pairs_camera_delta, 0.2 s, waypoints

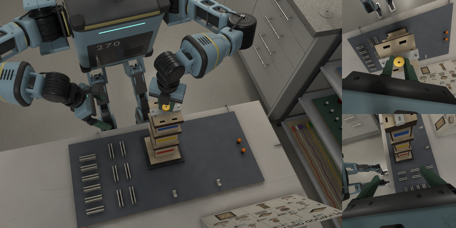R -227 -6 1058, 49 34 80, 26 82 -51, 110. L -17 -25 1071, -6 53 85, 97 24 -8, 27. Base. Camera 1250, 7 -53 -84

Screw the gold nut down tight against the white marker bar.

R: position x=+0 y=+0 z=+0 | L: position x=-2 y=-1 z=+0 rotation rx=+1.7 ry=-12.9 rz=-19.6 grip=+15 | base forward=+0 left=+0 turn_left=+0.0
